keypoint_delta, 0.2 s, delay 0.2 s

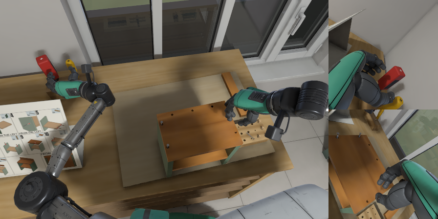R 215 578 303, 0 100 0, -74 0 67, 16, tips 15 32 124, 24 63 126, 6 63 125, -9 40 66, -21 39 59. L -371 646 529, -45 24 86, 88 0 47, 54, tips 15 -12 124, 21 -81 126, 4 -82 126, -13 -82 122, -28 -84 110. Base. Camera 880, 1 87 50, 100 -1 0

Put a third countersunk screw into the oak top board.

R571560521497501503504501497t500500500r500500499l500500499 L500500500496501498504501502t500500500i500500500m500500500r500500500 B500500500
